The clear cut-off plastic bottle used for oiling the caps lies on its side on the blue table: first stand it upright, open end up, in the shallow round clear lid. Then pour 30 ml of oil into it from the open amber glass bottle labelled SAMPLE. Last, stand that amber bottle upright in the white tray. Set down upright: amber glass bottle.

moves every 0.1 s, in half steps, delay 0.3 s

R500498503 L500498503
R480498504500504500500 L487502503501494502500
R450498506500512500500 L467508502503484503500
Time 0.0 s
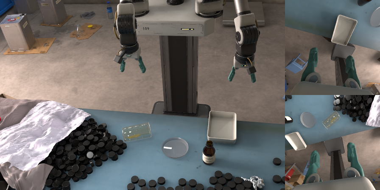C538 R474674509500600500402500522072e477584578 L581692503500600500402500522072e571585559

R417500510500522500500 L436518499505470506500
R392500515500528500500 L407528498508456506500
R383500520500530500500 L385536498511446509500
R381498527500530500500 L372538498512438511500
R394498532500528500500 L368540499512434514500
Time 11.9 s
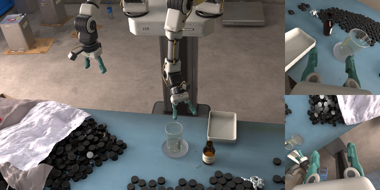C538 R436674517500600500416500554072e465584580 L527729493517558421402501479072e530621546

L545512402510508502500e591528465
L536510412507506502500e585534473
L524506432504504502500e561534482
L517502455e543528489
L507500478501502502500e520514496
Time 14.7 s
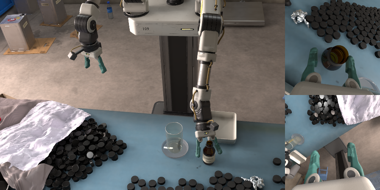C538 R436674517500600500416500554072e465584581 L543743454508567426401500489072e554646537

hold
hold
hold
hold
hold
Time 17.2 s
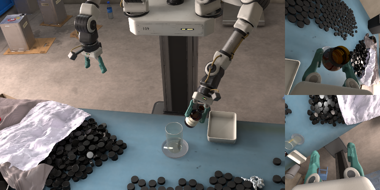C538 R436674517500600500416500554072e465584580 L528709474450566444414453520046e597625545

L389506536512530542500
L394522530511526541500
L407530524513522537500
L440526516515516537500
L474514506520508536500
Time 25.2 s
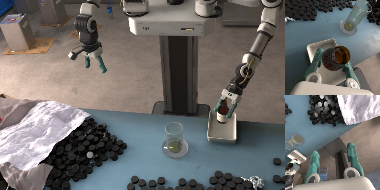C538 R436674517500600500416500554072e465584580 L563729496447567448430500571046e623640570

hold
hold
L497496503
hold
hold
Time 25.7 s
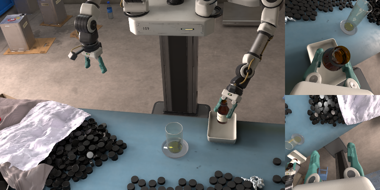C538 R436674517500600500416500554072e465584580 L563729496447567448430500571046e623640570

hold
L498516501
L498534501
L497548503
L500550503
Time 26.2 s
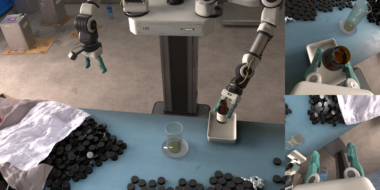C538 R436674517500600500416500554072e465584580 L562729497447567448430500571046e623640570

L500544503
L500530503499500498526
L500514503
hold
hold
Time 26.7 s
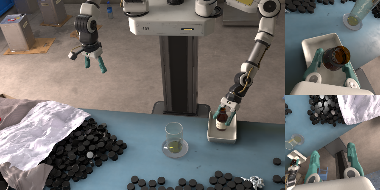C538 R436674517500600500416500554072e465584580 L562741496447567448430500571046e621650569

hold
hold
hold
hold
L508486509
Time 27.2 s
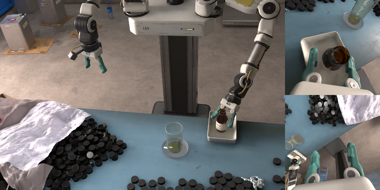C538 R436674517500600500416500554072e465584580 L562742497447567448430500571072e621652569

L516472518
L525454526
L529442531
L527430529
Re500502497 L525422526e513414518
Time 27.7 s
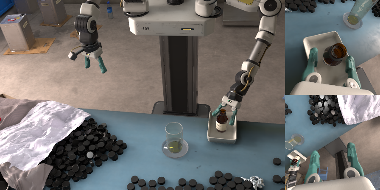C538 R436674517500600500416500554072e465584580 L565738499447567448430500571072e624647572

L517416520e503408510
L513418515e496412508
L508432509e494430508
L505454506e493452504
L501474504e494476500
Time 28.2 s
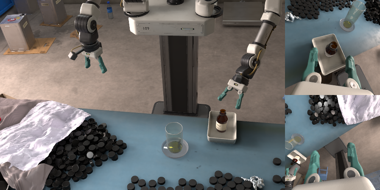C538 R436674517500600500416500554072e465584580 L570721505447567448430500571072e627632577

Le497490500
hold
hold
hold
hold
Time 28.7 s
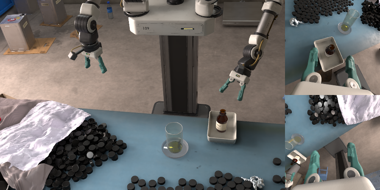C538 R436674517500600500416500554072e465584580 L571713506447567448430500571072e626621579

hold
hold
hold
hold
hold
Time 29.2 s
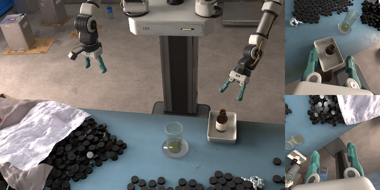C538 R436674517500600500416500554072e465584580 L571713506447567448430500571072e626621579

hold
hold
hold
hold
hold
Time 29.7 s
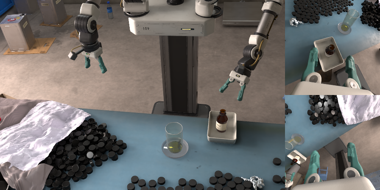C538 R436674517500600500416500554072e465584580 L571713506447567448430500571072e626621579

hold
hold
hold
hold
hold
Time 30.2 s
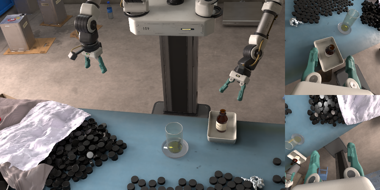C538 R436674517500600500416500554072e465584580 L571713506447567448430500571072e626621579

done
